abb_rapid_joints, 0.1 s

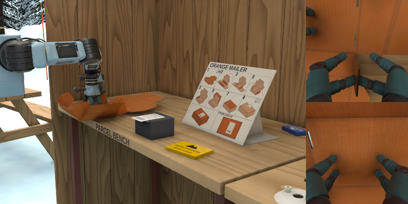R joints 93 -4 -111 67 101 -72 -16, 478 67 876, 0 0 -100, 11 99 0, 81, tips 18 -49 131, 19 49 131, -19 48 131, -19 -49 131. L joints 87 35 -95 72 89 -83 -55, 571 214 910, 1 0 -100, 4 100 0, 46, tips 18 34 131, 19 -28 131, -19 -7 106, -19 6 105. Torso joints 695. Base. Camera -294 -1544 1289, 56 80 -20, 82 -58 0
T_ROB_R: MoveAbsJ [92.7,-3.7,-111.0,66.6,101.2,-71.7,-15.7], vmax, fine, tool0;
T_ROB_R: g_MoveTo 81.1;
T_ROB_R: Set_thumb [18.3,-48.8,130.6];
T_ROB_R: Set_index [18.6,48.5,130.7];
T_ROB_R: Set_middle [-18.6,47.8,130.8];
T_ROB_R: Set_ring [-18.6,-48.8,130.6];
T_ROB_L: MoveAbsJ [87.0,35.1,-94.9,71.5,89.5,-82.6,-55.5], vmax, fine, tool0;
T_ROB_L: g_MoveTo 45.9;
T_ROB_L: Set_thumb [18.4,33.8,131.2];
T_ROB_L: Set_index [18.6,-28.3,131.2];
T_ROB_L: Set_middle [-18.6,-7.0,105.8];
T_ROB_L: Set_ring [-18.6,6.5,105.1];
Set_torso [695.3];
Set_base [0.0,0.0,0.0];

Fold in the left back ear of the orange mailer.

T_ROB_R: MoveAbsJ [91.6,-4.1,-111.5,65.6,100.8,-71.1,-16.1], vmax, fine, tool0;
T_ROB_R: Set_thumb [18.3,-48.1,131.0];
T_ROB_R: Set_index [18.6,48.3,131.1];
T_ROB_R: Set_middle [-18.6,49.8,131.7];
T_ROB_R: Set_ring [-18.6,-49.1,130.9];
T_ROB_L: MoveAbsJ [87.3,40.0,-94.7,79.9,89.2,-83.3,-54.1], vmax, fine, tool0;
T_ROB_L: g_MoveTo 45.5;
T_ROB_L: Set_thumb [18.5,33.3,130.8];
T_ROB_L: Set_index [18.6,-28.2,131.2];
T_ROB_L: Set_middle [-18.6,3.0,97.7];
T_ROB_L: Set_ring [-18.6,-2.2,98.8];
Set_torso [694.0];
Set_base [-0.1,0.0,0.0];
